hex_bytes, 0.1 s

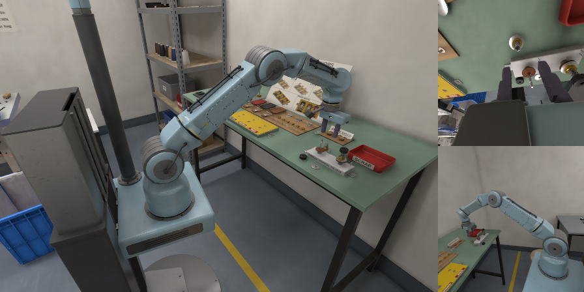R 411 444 838, 0 100 0, 53 -1 -84, 42. Base. Camera 1386, -2 52 86, 100 3 0

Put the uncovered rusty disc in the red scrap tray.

75082B7E38008008006BE800800800
